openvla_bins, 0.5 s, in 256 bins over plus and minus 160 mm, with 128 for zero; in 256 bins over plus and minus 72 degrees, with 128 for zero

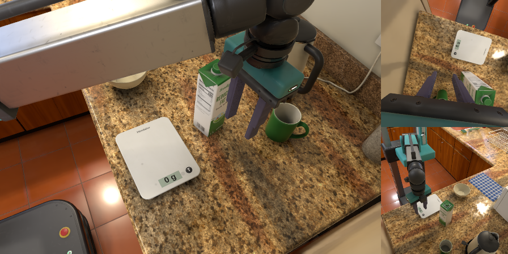R 102 -10 534, -5 59 81, -58 -68 46, 50. Camera 660, 5 -59 -81

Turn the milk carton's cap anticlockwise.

112 42 162 129 119 116 100
